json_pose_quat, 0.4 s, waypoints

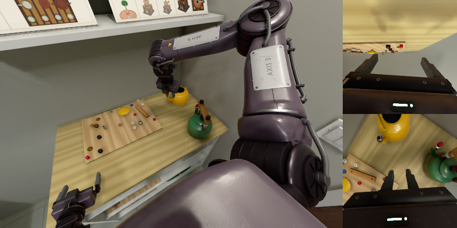R 556 -346 225, 19 -29 -94, -84 -54 0, 30. L 427 203 85, 88 -9 -47, 16 98 9, 110. Base. Head -35 48. Camera 119 -46 649, 55 -38 -74, -57 -82 0
{"right": {"position": [0.556, -0.346, 0.225], "rotation": [0.083, 0.864, -0.471, 0.156], "gripper": 0.030}, "left": {"position": [0.427, 0.203, 0.085], "rotation": [0.514, 0.091, 0.853, 0.000], "gripper": 0.110}, "base": [0.000, 0.000, 0.000], "head": [-0.612, 0.837]}

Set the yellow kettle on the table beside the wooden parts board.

{"right": {"position": [0.591, -0.403, 0.200], "rotation": [0.050, 0.938, -0.273, 0.208]}, "left": {"position": [0.427, 0.202, 0.085], "rotation": [0.513, 0.091, 0.853, -0.001]}, "head": [-0.610, 0.837]}
